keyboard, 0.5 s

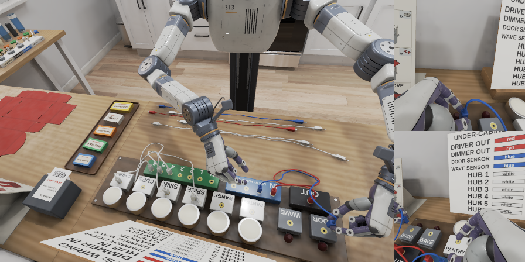R 67 545 296, 68 70 -20, -27 -1 -96, 13, tips 15 27 124, 15 67 125, 7 44 72, -10 41 65, -22 39 58. L 274 583 170, -69 72 7, 10 0 100, 1, tips 15 -36 124, 16 -58 125, 6 -45 62, -10 -43 55, -22 -42 51. Base. Camera 1485, -9 75 65, 99 12 0

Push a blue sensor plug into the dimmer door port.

R> d15 f4 s61 i2 j9 x1 middle 0 -1 2 ring 0 -1 1 little 1 0 1 L> a1 f7 x1
